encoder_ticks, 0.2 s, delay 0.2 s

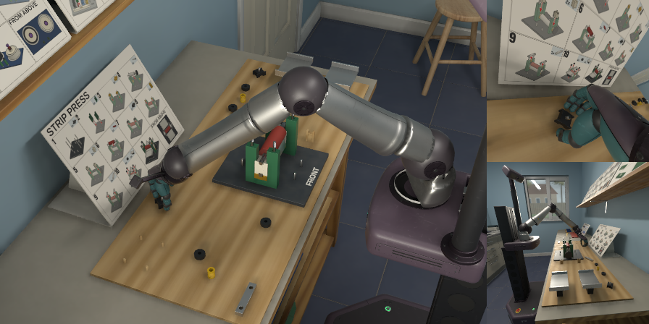R joints -28 56 -12 75 -38 37 91, 675 140 28, -1 0 -100, 77 -63 -1, 41, tips 15 19 124, 21 75 126, 4 75 125, -13 75 122, -27 78 109. Torso joints 654. Base. Camera 15 1202 1237, 28 -70 -66, -93 -38 0
1726,2690,1911,2904,1611,2470,3084,41,15,19,124,21,75,126,4,75,125,-13,75,122,-27,78,109,654,0,0,2048

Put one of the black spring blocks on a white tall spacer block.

1726,2691,1910,2903,1610,2469,3086,28,15,24,124,21,69,126,4,64,125,-13,69,122,-27,72,109,654,0,0,2048
